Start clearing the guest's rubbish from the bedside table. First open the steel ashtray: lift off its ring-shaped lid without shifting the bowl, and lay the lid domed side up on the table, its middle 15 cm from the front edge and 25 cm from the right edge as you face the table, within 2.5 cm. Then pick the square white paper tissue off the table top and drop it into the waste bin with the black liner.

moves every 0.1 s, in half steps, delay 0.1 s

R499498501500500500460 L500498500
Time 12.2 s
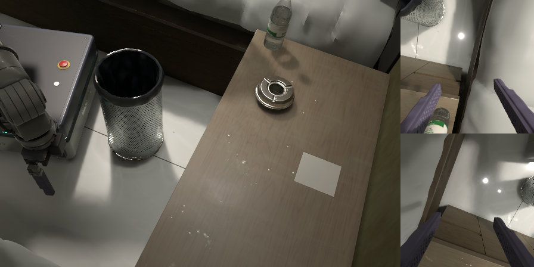C557 R439694349500600500510500600080e424631369 L537694537500600500510500600080e512631540

R514498512499500499460 L496498490499502496500
R536498529500500497460 L486498474497504489500
R562498546500500494460 L478496457497508480500
R577498559499500493460 L475492446498510475500
R584496564499500493460 L474490439495510472500
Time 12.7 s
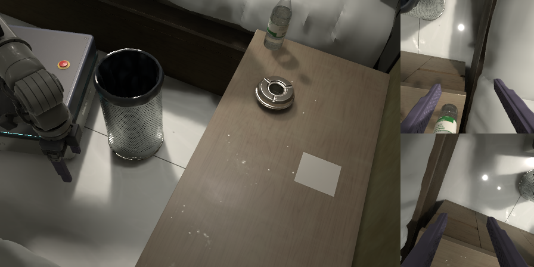C557 R451694357503600499510500600051e432631376 L534693529512599498515500599080e501631534

R587496566499500493460 L473486437495510472500
R587496566500500492466 L475486446496508476500
R587496566500500492500 L481486460496506482500
R588496565500500492500 L488490476497504489500
R587496566499500493500
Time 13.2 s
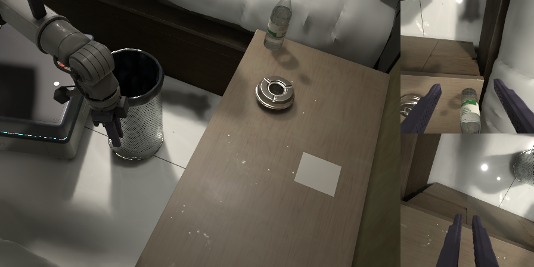C557 R472693373509600499510500600010e445631388 L528690517531595494521500598080e486631527

R585496565499500493500
R585496565502500493500
R585496565502500493500 L500498500
R587494564500500492500
R585494565500500492500
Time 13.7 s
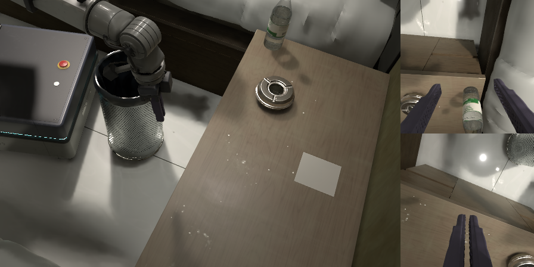C557 R498693392516599498510500600005e466631405 L528690516531595493521500598080e484631526

R585494565500500492500
R585494565499500493500
R585494565499500493500
R587494566500500492500
R587494566500500492500
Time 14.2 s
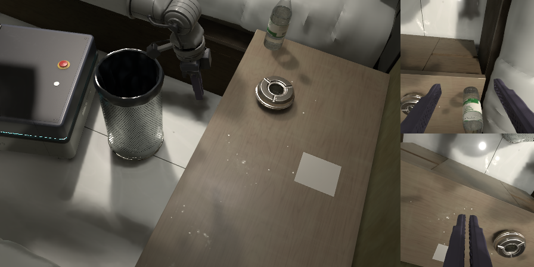C557 R521692409522597498510500599005e483631419 L528690516531595493521500598080e484631526

R585492565500500492500
R585492565499500493500
R587492564499500493500
R587492564500500492500
R585492565500500492500
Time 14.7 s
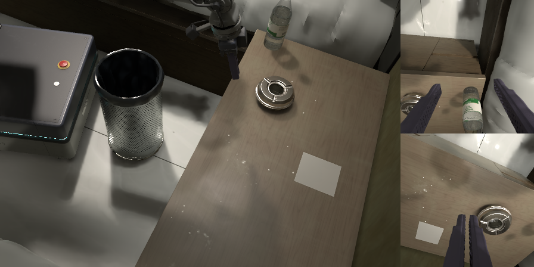C557 R542691424528596497510500599005e498631431 L528690516531595493521500598080e484631526

R584492564499500493500
R585492565499500493500
R585492565500500492500
R574492556
R555492542500500494500
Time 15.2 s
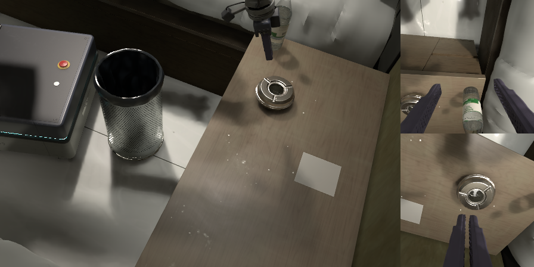C557 R567690443534594496510500599005e520631448 L528690516531595493521500598080e484631526

R534494526
hold
R501496501
hold
hold
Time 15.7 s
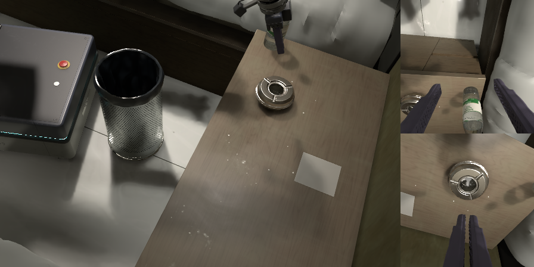C557 R571690446536593496510500599005e524631451 L528690516531595493521500598080e484631526

hold
hold
R497496500 L497496500
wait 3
L499498501
R499506501e499510501 L499506501e499510501
R499520501e499524501 L500520500e499524501
R500536500e500536500 L500536500e500536500
R499548499e503544500 L500548500e503544500
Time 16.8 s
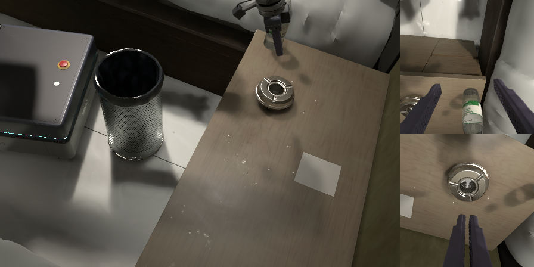C557 R571693446536593496510500599005e523633451 L528693516531595493521500598080e484633526

R499554499e506546500 L497554500e506546500
R499556501e506546500 L497556500e504546499
R499552501e501546501 L500552500e500546500
R499552501e500544500 L500552500499500496500e501544501
R499550499e500544500 L500552500e500544500
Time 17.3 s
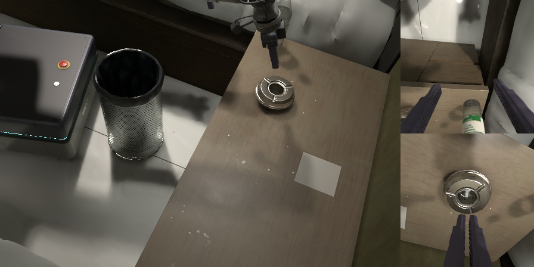C557 R571707446534594496510500599005e524648451 L528708516530595493521500598080e485648526

R499552499e500544500 L499552501e500544500
R497552500e500546500 L499552501e500546500
R499544501e496544501 L499544501e496544501
R500530500e491536503 L499530499e493536501
L499512499
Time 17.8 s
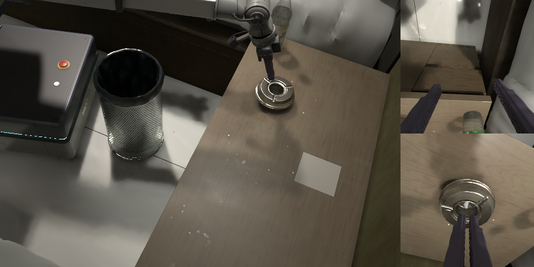C557 R571718446536593496510500599005e524660451 L528719516531595493521500598080e484660526

hold
hold
hold
R501498501
R516498499
R530496496499502499500
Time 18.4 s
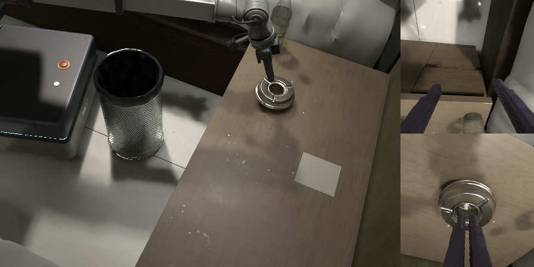C557 R571718446536593496510500599005e525660451 L528719516531595493521500598080e484660526

R534496495
R528498498
R517498500501500499500
R506498500
hold
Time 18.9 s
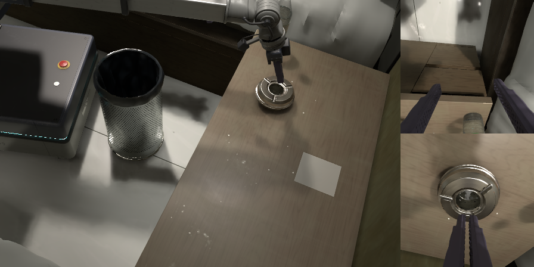C557 R578718445536593496511500599005e531660450 L528719516531595493521500598080e484660526

hold
L499500501
R499508501e499512501 L499508501e500512500
R499524501e500526500 L500524500e500526500
R500540500e503538500 L500540500e501538499
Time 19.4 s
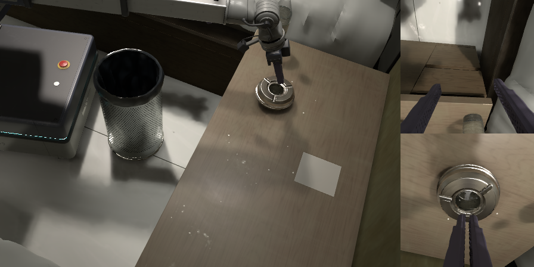C557 R578721445537593496511500599005e530662450 L528722516531595493521500598080e484662526

R499548499e504546499 L499548499e503546500
R499548499e503546500 L497548500e501546499
R499538501e499542501 L499538501e497542500
R499524501e499528501 L500524500e499528501
L500506500
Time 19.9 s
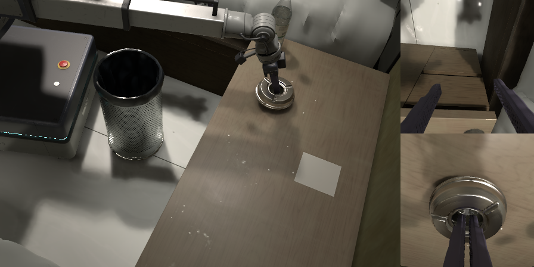C557 R578732445537593496511500599005e530673450 L528733516531595493521500598080e484673526

hold
hold
hold
R500496500500500500518
hold
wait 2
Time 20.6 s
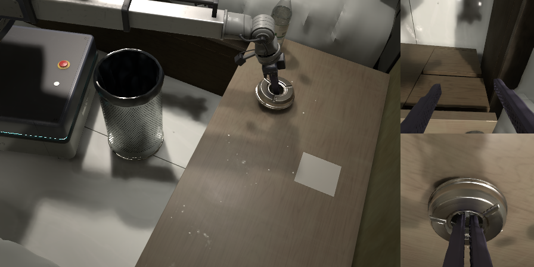C557 R578732445537593496511500599015e530673450 L528733516531595493521500598080e484673526

hold
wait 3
R497492500 L499492501
R497480500e500482500 L499480501e500482500
R500466500e501470501 L499468501e500470500
R500462500e501466501 L500464500e500466500
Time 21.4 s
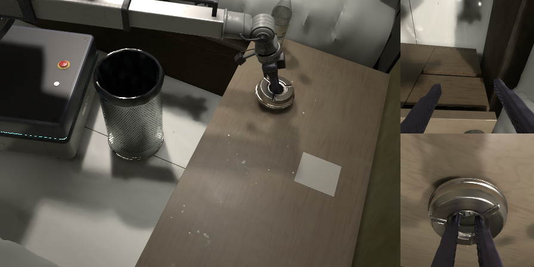C557 R578730445536593496511500599021e530670450 L528731516531595493521500598080e484670526

R500472500e501476501 L500472500e500476500
hold
hold
hold
L497498500
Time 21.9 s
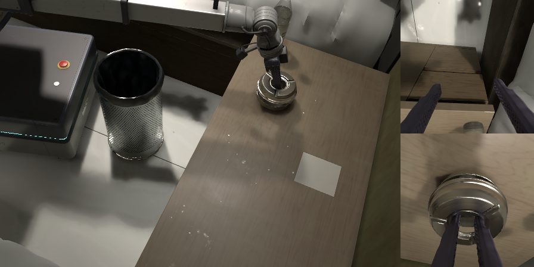C557 R578726445536593496511500599021e531667450 L528726516531595493521500598080e484667526

hold
R493498490500502500500
R484498466500504500500
R474496439500508500500
R465496417500510500500
R460496410500512500500
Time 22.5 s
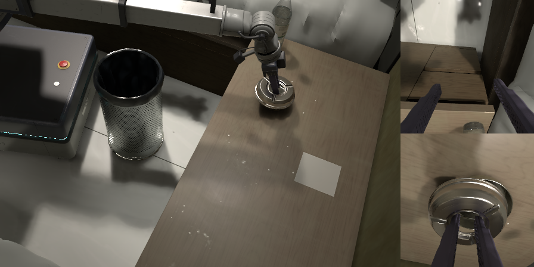C557 R575726438536593495514500599021e528667445 L528727516531595493521500598080e484667526

R459496406500514500500
R459496406500514500500
R459498406500512500500
R460498407500512500500
R459496406497512500500
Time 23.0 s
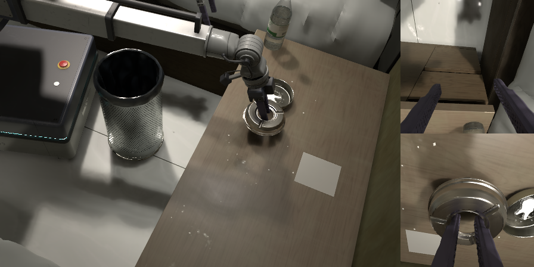C557 R564726411535593491527499596021e517667421 L528727516531595493521500598080e484667526

R460496407497512500500
R460498407500512500500
R460498407500514500500
R460498407500514500500
R460496407500512500500
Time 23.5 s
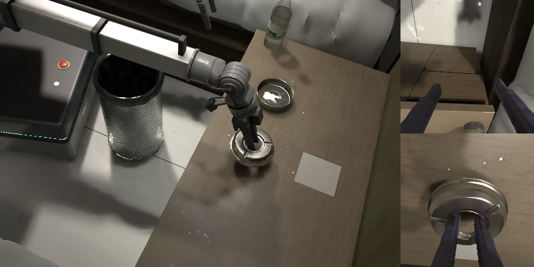C557 R553726386534593486538500593021e508667402 L528726516531595493521500598080e484667526

R459496406500512500500
R459496409500512500500
R460496407500514500500
R465496415499512501500
R473496435499508501500
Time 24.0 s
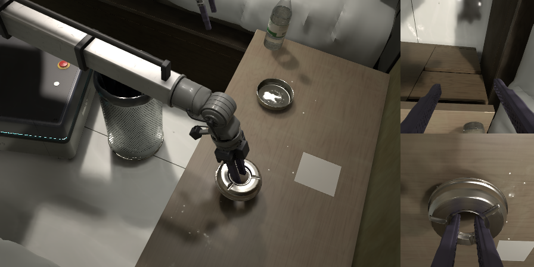C557 R543726361532593483549499587021e500667383 L528726516531595493521500598080e484667526

R481496460500506500500
R489496480
hold
hold
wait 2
R500496503
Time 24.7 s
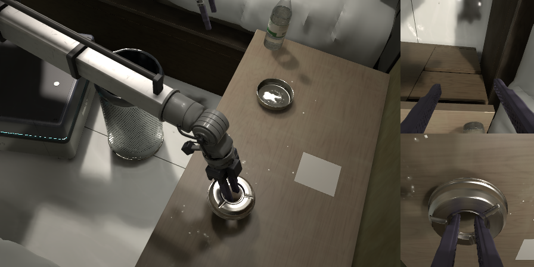C557 R539726353531593482551500586021e498667378 L528726516531595493521500598080e484667526

R501496504
hold
hold
hold
R499500501 L500502500
R499512501e499516501 L500514500e500516500
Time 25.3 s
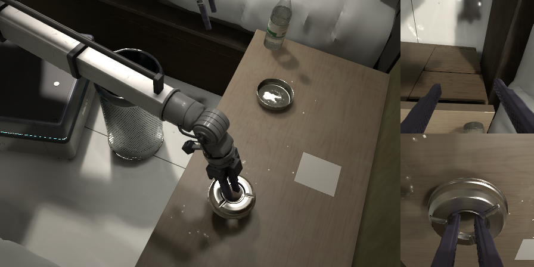C557 R540726354531593482551500586021e499667378 L528727516531595493521500598080e484667526

R500530500e501532501 L500530500e500532500
R500542500e503542500 L499544501e500542500
R500544500e500546500 L499546501e500546500
R499536501e499540501 L499538501e499540501
R499520501e499524501 L500522500e500524500
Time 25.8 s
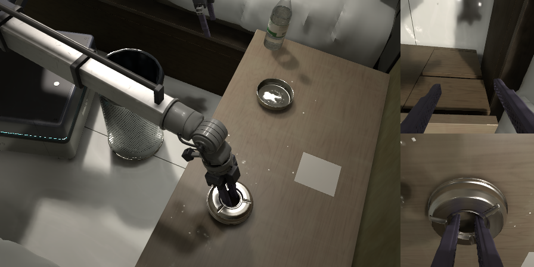C557 R540735354531593482551500586021e499676378 L528736516531595493521500598080e484676526

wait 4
R500498500500500500490
R500498500500500500490
R500498500500500500490
hold
hold
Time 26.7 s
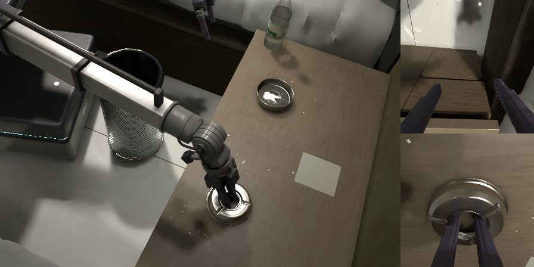C557 R540737354531593482551500586014e499679378 L528738516531595493521500598080e484679526

R500498500499500499495
hold
R499496501
R499498501500500500500
hold
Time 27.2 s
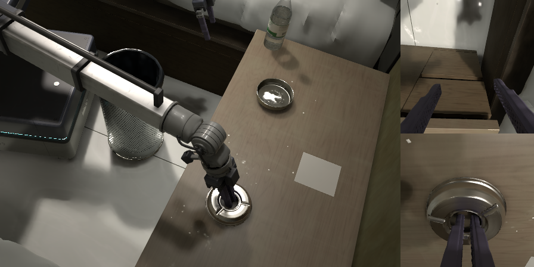C557 R540737354532593481552500586009e498679379 L528738516531595493521500598080e484679526

hold
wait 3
R500492500 L499492501
R500478500e500482500 L499480501e499482501
R499462501e500466500 L499464501e500466500
R499454501e499458501 L500454500e500458500
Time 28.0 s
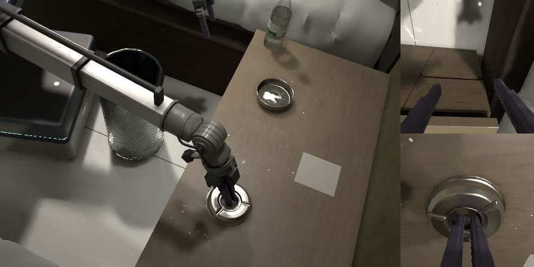C557 R540734354531593481552500586009e498675379 L528734516531595493521500598080e484675526

R499458501e500460500 L500458500e500460500
R500470500e500474500 L500472500e500474500
L499488501
hold
hold
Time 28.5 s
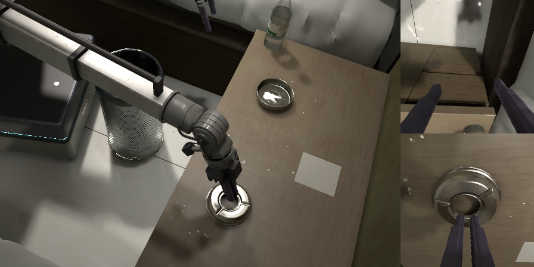C557 R540728354531593481552500586009e498669379 L528729516531595493521500598080e484669526

hold
R525490515497496494540
R555484531493494487540
R580478545490492481540
R590472549490490479540
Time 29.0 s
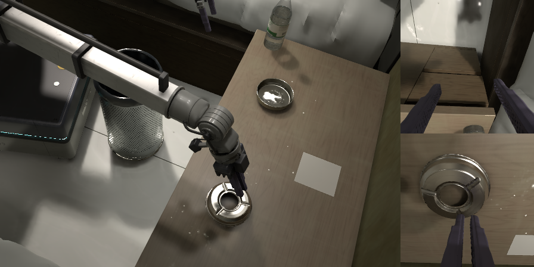C557 R550726359539590479548499588009e503669384 L528729516532595493521500598080e484669526

R597470554489490477540
R597466554489490477540
R597464554489490477500
R595462552489488477500
R594460551489490477500
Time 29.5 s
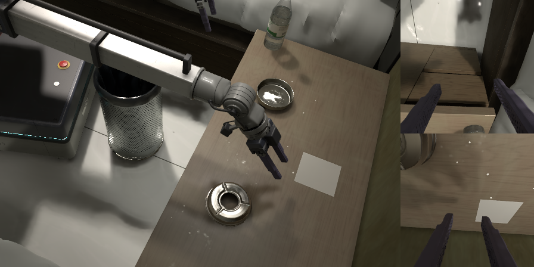C557 R576718373559577475539500592052e516669398 L528729516531595493521500598080e484669526

R591460551489490477500
R576464544492492480500
R553472529495494486500
R527484516
R508492506
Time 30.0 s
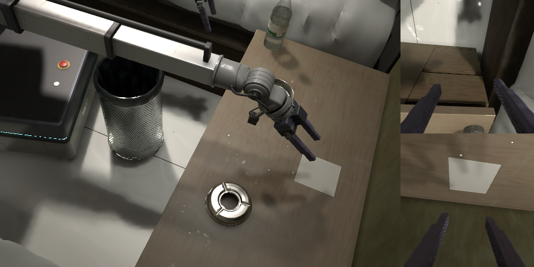C557 R593711383570566475533500594056e525669407 L528729516531595493521500598080e484669526

hold
hold
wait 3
R497496497
hold
hold
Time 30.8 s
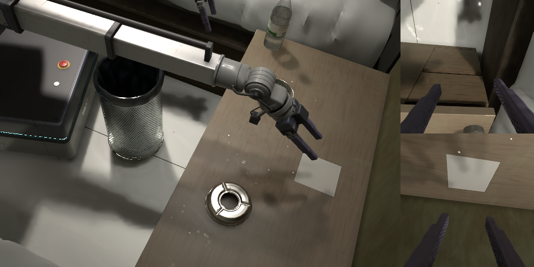C557 R593711382571566475533500594056e525669406 L528729516531595493521500598080e484669526

hold
R499500501 L500500500
R499510501e500514500 L500512500e500514500
R499526501e500530500 L499528501e500530500
R500542500e501540499 L499542501e501540499
R500552500e506546497 L499552501e504546499
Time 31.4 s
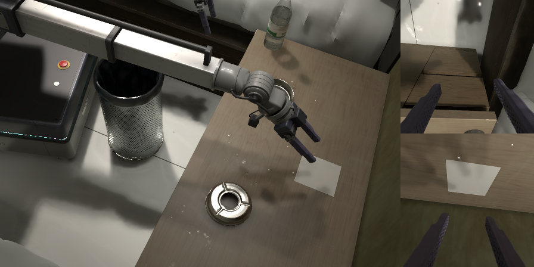C557 R593716382570566475533500594056e525672406 L528733516531595493521500598080e484672526

R500554500e506546497 L500556500e507546499
R499550501e501544499 L500554500e504544499
R499546501e500544500 L500552500e501544499
R499546501e500544500 L497552500e500544500
R499548501e501546499 L499554501e500546500
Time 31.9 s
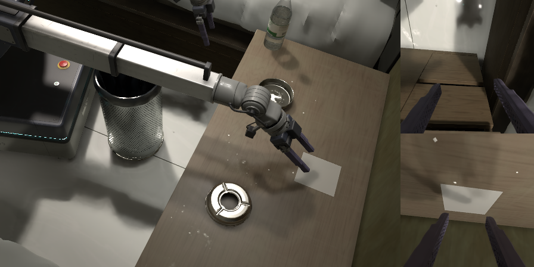C557 R593730382569568475533500594056e526688406 L528747516530595493521500598080e485688526

R499546501e500544500 L500550500e500544500
R500538500e496546501 L500542500e496546501
R500520500e494532500 L500526500e493532501
hold
L500498500
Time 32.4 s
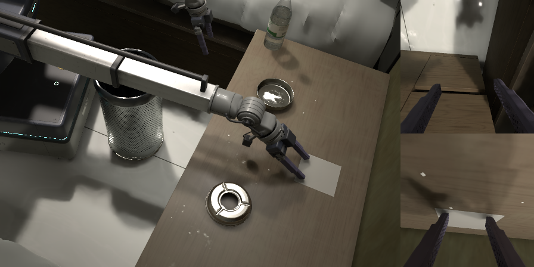C557 R593738382571566475533500594056e525697407 L528756516532595493521500598080e484697526

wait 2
R500500500500500500490
R499500501500500500490
R499500501500500500490
hold
R500500500500500500490
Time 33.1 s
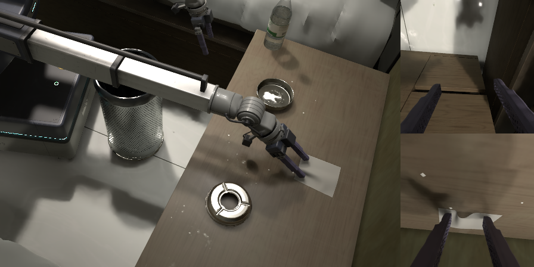C557 R593738382571566475533500594046e525696407 L528756516531595493521500598080e484696526

R500500500500500500490
R500500500500500500490
R500500500500500500490
R500500500500500500490
R500500500500500500490
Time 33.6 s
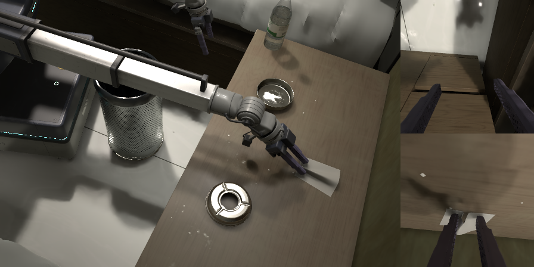C557 R593738382571566475533500594022e525696407 L528756516531595493521500598080e484696526

R500500500500500500491
R500500500500500500492
hold
R500500500500500500495
hold
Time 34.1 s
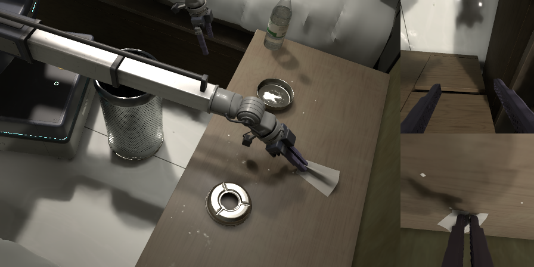C557 R593738382571566475533500594002e525696407 L528756516531595493521500598080e484696526

hold
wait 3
R500498500 L499496501
R500490500e501490499 L499488501e499490501
R500476500e501478499 L500474500e500478500
R500458500e500464497 L500460500e500464500
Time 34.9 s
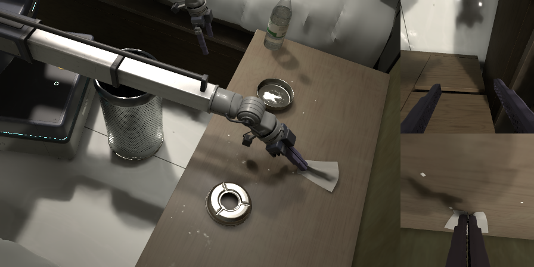C557 R593737382571566475533500594002e525694407 L528755516532595493521500598080e484694526

R499446499e497458500 L499448499e497458500
R499438499e493454501 L497438500e490454501
R499440501e496454501 L499438501e493454501
R499442501e496456501 L500440500e496456501
R499446501e500456500 L500444500e500456500
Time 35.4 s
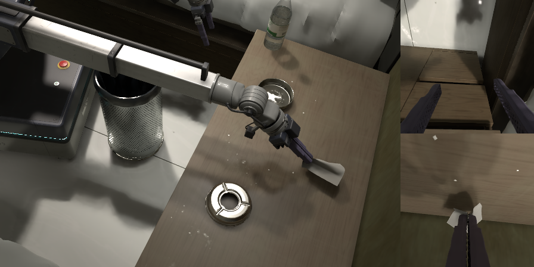C557 R593724382572565475533500594002e524682407 L528742516533594493521500598080e483682526

R500446500e500456500 L500442500e500456500
R500446500e500456500 L500442500e499456501
R500446500e500456500 L499442501e499456501
R499444501e497456500 L499442501e497456500
R499446501e497456500 L499442501e499456501
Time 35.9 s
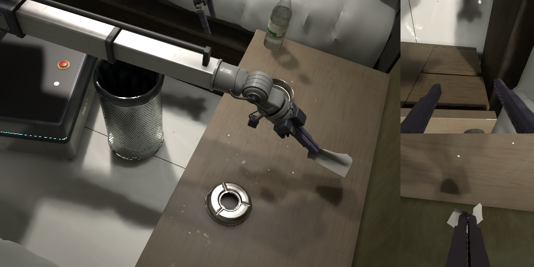C557 R593713382572565474533500594002e524672407 L528731516533594493521500598080e483672526

R499450501e501456499 L500446500e501456499
R500460500e506456497 L500456500e507456499
R500474500e504472499 L500470500e506472497
hold
hold
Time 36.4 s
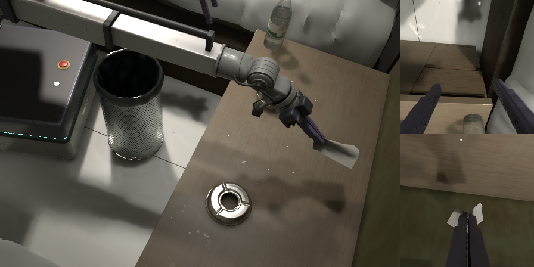C557 R593702382571566475533500594002e525661406 L528720516532595493521500598080e484661526

hold
R494498503500500500500
R476510515503498509500
R453524532505498517500
R433534546507498524500
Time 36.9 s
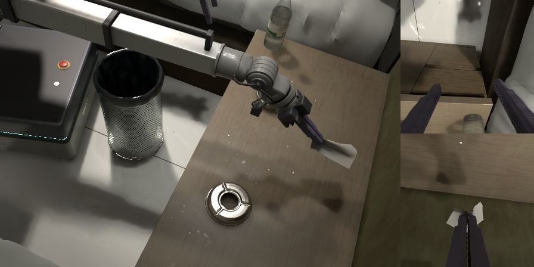C557 R590705384568569476533500595002e523661408 L528720516532595493521500598080e484661526

R419540554509496530500
R414542558512496533500
R411540561511496534500
R411536561511496534500
R410530559509496533500
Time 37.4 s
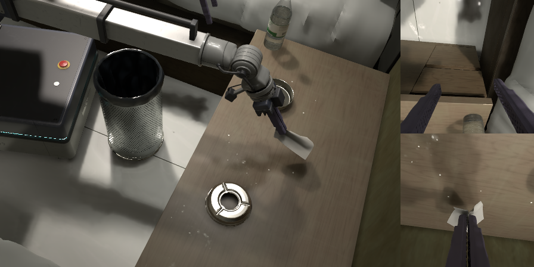C557 R568716399547587485529501596002e514661417 L528720516532595493521500598080e484661526

R410520559507496524500
R409510561505494514500
R411502561504494507500
R413500559501494504500
R410498559500492503500
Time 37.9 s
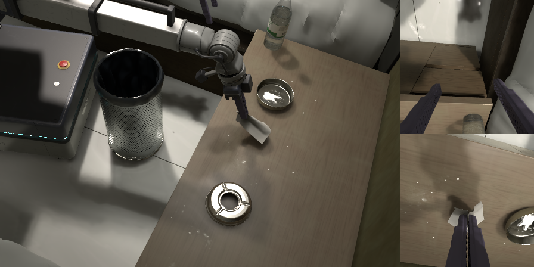C557 R545720415534594491525500597002e497661429 L528720516532595493521500598080e484661526

R411498558500492503500
R411498561500492503500
R414498558500494503500
R411500558500494503500
R413500559501492501500
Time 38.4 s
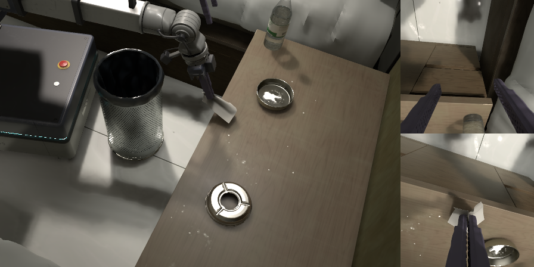C557 R523720429532594493519501598002e479661440 L528720516531595493521500598080e484661526

R413500559501492501500
R413500557501492504500
R411500558501492504500
R413500559500492503500
R411500561501494501500
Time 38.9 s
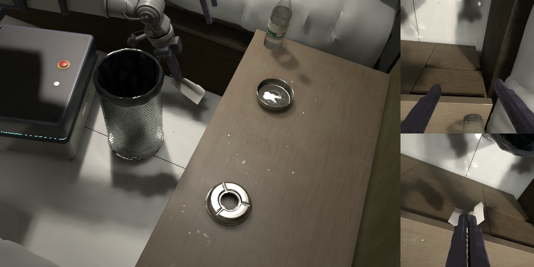C557 R498721447530595496512500599002e452661454 L528720516531595493521500598080e484661526

R413500559501494501500
R413500559500492503500
R411502558501492504500
R410506559503490511500
R409510561500488520500
